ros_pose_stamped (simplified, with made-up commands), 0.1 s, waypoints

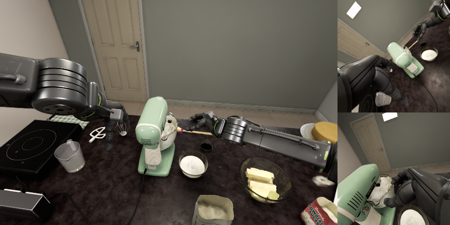R 642 24 296, 11 81 -58, 99 -13 0, 40, tips 13 13 105, 17 65 106, 3 66 105, -10 64 102, -23 65 92. L 430 204 421, 0 0 -100, -100 0 0, 81, tips 13 10 103, 18 -89 104, 3 -90 105, -11 -90 102, -24 -88 86. Camera 140 16 716, 79 15 -59, 18 -98 0
right_pose: {position: {x: 0.6415, y: 0.0245, z: 0.2964}, orientation: {x: -0.669, y: -0.585, z: -0.345, w: 0.302}}
right_gripper: {position: 0.0403}
right_thumb: {thumb_x: 0.0127, thumb_y: 0.0127, thumb_z: 0.1048}
right_index: {index_x: 0.0174, index_y: 0.0654, index_z: 0.1057}
right_middle: {middle_x: 0.0035, middle_y: 0.0659, middle_z: 0.1055}
right_ring: {ring_x: -0.0103, ring_y: 0.0645, ring_z: 0.1022}
right_little: {little_x: -0.0231, little_y: 0.0652, little_z: 0.0921}
left_pose: {position: {x: 0.4297, y: 0.2040, z: 0.4206}, orientation: {x: 0.707, y: -0.707, z: 0.000, w: 0.000}}
left_gripper: {position: 0.0806}
left_thumb: {thumb_x: 0.0126, thumb_y: 0.0103, thumb_z: 0.1033}
left_index: {index_x: 0.0178, index_y: -0.0890, index_z: 0.1043}
left_middle: {middle_x: 0.0033, middle_y: -0.0895, middle_z: 0.1053}
left_ring: {ring_x: -0.0106, ring_y: -0.0901, ring_z: 0.1021}
left_little: {little_x: -0.0237, little_y: -0.0879, little_z: 0.0857}

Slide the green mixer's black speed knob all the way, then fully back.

right_pose: {position: {x: 0.6662, y: 0.0483, z: 0.2882}, orientation: {x: -0.669, y: -0.582, z: -0.351, w: 0.300}}
right_gripper: {position: 0.0373}
right_thumb: {thumb_x: 0.0126, thumb_y: 0.0151, thumb_z: 0.1048}
right_index: {index_x: 0.0174, index_y: 0.0627, index_z: 0.1057}
right_middle: {middle_x: 0.0035, middle_y: 0.0624, middle_z: 0.1055}
right_ring: {ring_x: -0.0103, ring_y: 0.0628, ring_z: 0.1022}
right_little: {little_x: -0.0235, little_y: 0.0670, little_z: 0.0916}
left_pose: {position: {x: 0.4299, y: 0.2038, z: 0.4208}, orientation: {x: 0.707, y: -0.707, z: 0.000, w: 0.000}}
